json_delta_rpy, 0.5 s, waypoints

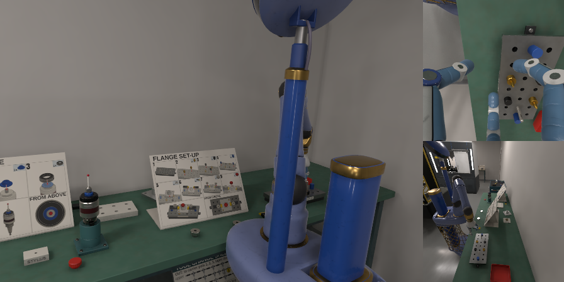R 321 -331 135, 2 1 -100, 88 -48 1, 64, tips 0 -40 146, 35 20 147, -34 20 147. Base. Camera -617 742 641, 82 -52 -23, -53 -85 5

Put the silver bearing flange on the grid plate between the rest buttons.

{"arm": {"position": {"x": 0.6, "y": 0.1, "z": -0.2}, "rotation": {"roll": -0.1, "pitch": 0.0, "yaw": 0.0}, "thumb": {"thumb_x": 0.0, "thumb_y": 0.6, "thumb_z": 0.4}, "index": {"index_x": -0.5, "index_y": -0.7, "index_z": 0.0}, "middle": {"middle_x": -0.3, "middle_y": 0.1, "middle_z": 0.1}}, "base": {"forward": 36.5, "left": 135.2, "turn_left": 0.0}}
